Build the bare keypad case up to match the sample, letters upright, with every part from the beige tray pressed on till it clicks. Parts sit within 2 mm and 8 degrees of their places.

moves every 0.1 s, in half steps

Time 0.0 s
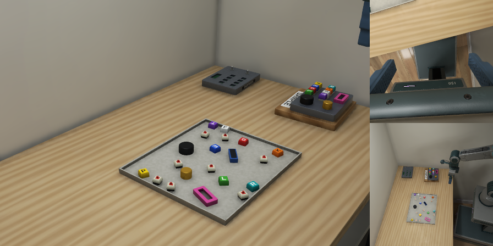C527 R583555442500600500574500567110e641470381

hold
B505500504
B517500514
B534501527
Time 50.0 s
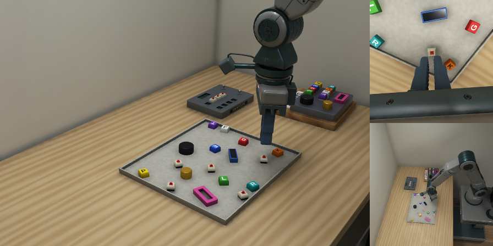C527 R538610445500600500507500600007e580480416

hold
hold
R501518502
R502534503500502500500
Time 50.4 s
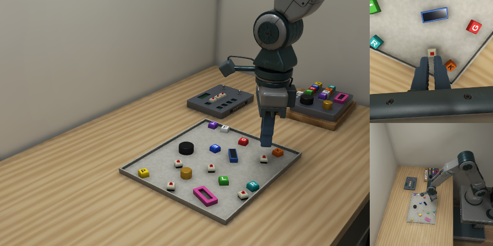C527 R538612445501600500507500600007e579481416

R501540502500504500500
R501534502
R501526502
R501516502
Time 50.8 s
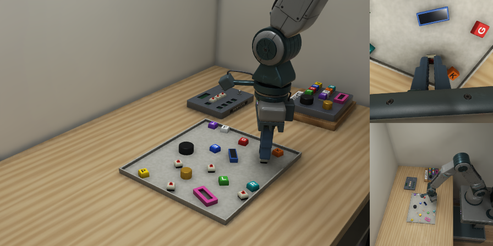C527 R538618446500600500509500600007e575484419

R500506500
hold
R500502500500500500492
hold
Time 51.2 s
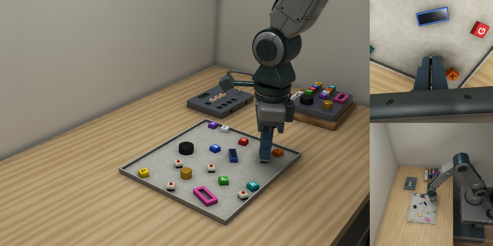C527 R538619446500600500509500600003e574484420

hold
hold
R498476501500504500500
R494450509500508500500
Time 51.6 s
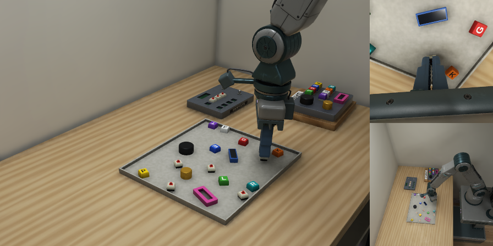C527 R538615446500600500511500599003e575484419

R485436539500514500500
R472444571500522500500
R461466595500526500500
R457486602500526500500
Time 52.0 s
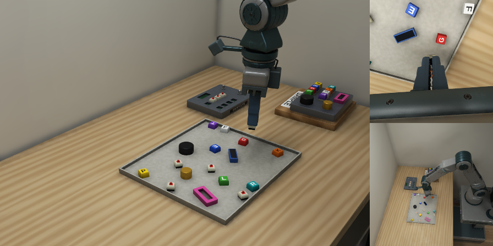C527 R532606461500600500526500597003e578483420

R456498605500526500500e455540544
R456500605500526500500e455546544
R456500605501526502500
R456502605501526502500
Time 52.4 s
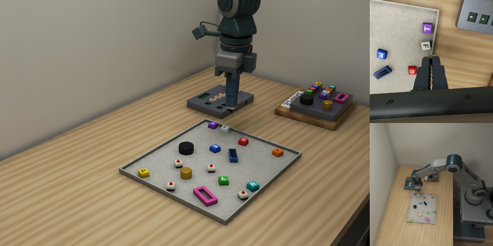C527 R522605483500600500544500590003e569492430

R457502607501526502500
R457502602500526500500
R463506589500522500500
R470514575501518502500
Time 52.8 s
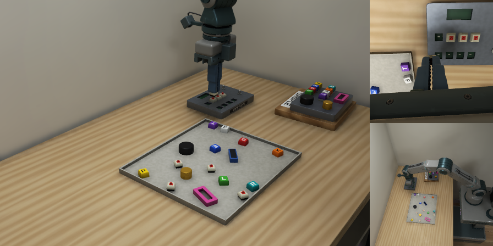C527 R514606503501600499558500581003e561505441

R480524546501514502500
R491528523501510502500
R497520507
hold
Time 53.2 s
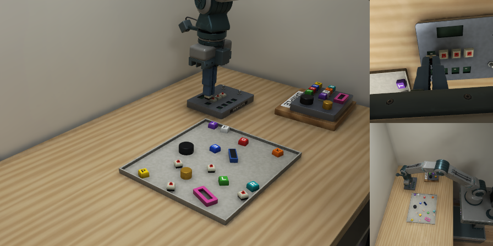C527 R512611508500600500563500578003e559511446

R500500500
hold
hold
R500508500500502500500
R500516500
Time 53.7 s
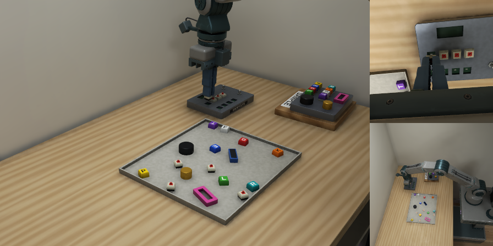C527 R512612508500600500564500577003e558512446

R499518498
R499512498
R500510500
R500510500
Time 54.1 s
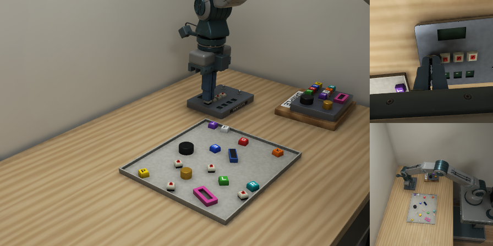C527 R512615507500600500564500577003e558513447

R500512500
R500516500
R500518500
R500524500
